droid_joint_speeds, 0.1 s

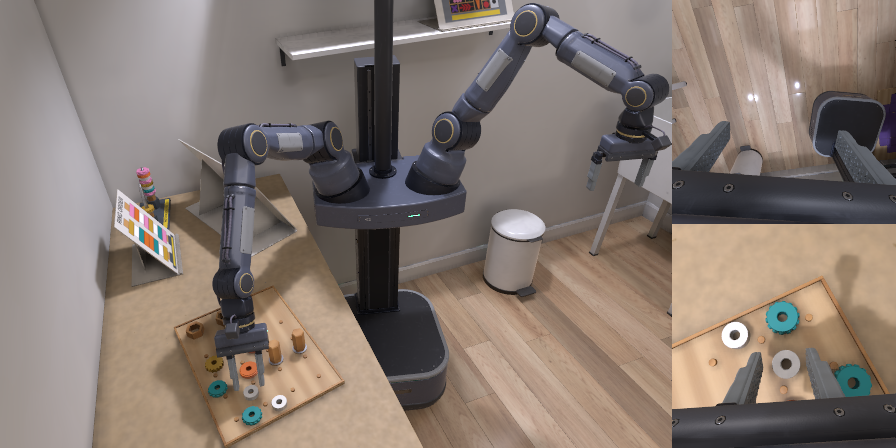R joints 26 58 -1 70 1 18 142, 651 -410 853, 50 5 -87, 10 -100 0, 44. L joints 31 13 -2 83 -17 73 -30, 388 498 1120, 0 0 -100, 0 -100 0, 110. Torso joints 587. Base. Camera 1331 -228 1730, -82 4 -57, 8 100 -5

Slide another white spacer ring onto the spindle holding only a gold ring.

[0.03, 0.13, 0.02, -0.07, 0.02, -0.06, -0.04, 0.60, 0.00, 0.00, 0.00, 0.00, 0.00, 0.00, 0.00, 0.00, 0.000, 0.000, 0.000, 0.00]
